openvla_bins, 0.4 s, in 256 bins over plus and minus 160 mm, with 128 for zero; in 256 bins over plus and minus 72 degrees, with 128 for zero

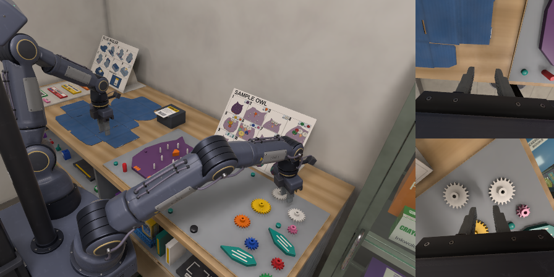R 288 209 1028, 13 79 60, 35 53 -77, 30. L -460 -36 1256, -7 84 55, 74 41 -53, 38. Base. Camera 799, 7 -83 -55

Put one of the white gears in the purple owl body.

158 158 122 129 118 122 70 128 128 128 128 128 128 89 128 128 128
